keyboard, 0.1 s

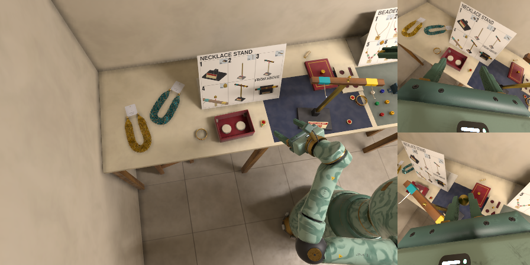R 724 876 641, -54 69 48, 66 0 75, 23. L 319 902 336, -41 62 66, 85 0 53, 79. Base. Camera 2109, 0 94 33, 100 0 0

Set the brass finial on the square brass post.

R> a12 s19 q3 x23
